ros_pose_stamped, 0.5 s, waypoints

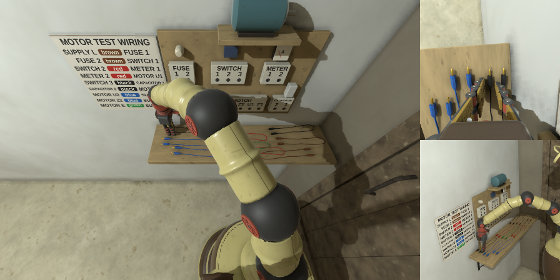R 647 377 23, 14 -1 -99, 99 -9 14, 25. Base. Camera 49 192 742, 59 -3 -81, -4 -100 0
pose: {position: {x: 0.6465, y: 0.3771, z: 0.0229}, orientation: {x: 0.737, y: 0.673, z: 0.049, w: 0.048}}
gripper: {position: 0.0250}
base: {forward: 0.0000, left: 0.0000, turn_left: 0.000}

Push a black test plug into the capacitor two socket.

pose: {position: {x: 0.6466, y: 0.3770, z: 0.0182}, orientation: {x: 0.737, y: 0.673, z: 0.051, w: 0.048}}
gripper: {position: 0.0000}
base: {forward: 0.0001, left: 0.0001, turn_left: 0.000}
